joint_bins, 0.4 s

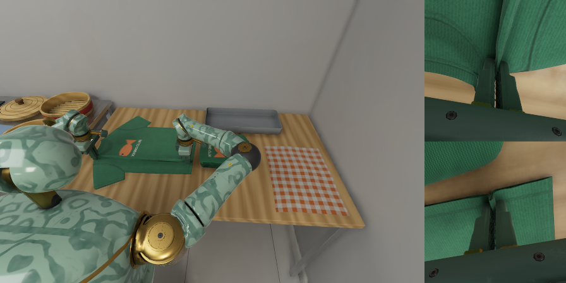R joints 122 45 -104 103 -114 99 -64, 564 -221 17, 1 0 -100, -100 0 -1, 4. L joints 100 44 -74 103 -139 124 -77, 563 214 16, 1 0 -100, -100 1 -1, 4. Torso joints 137. Base. Camera -40 -357 700, 73 3 -68, 5 -100 1

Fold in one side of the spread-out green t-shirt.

144 132 132 136 129 139 127 0 141 130 135 137 125 144 127 0 130 128 128 128
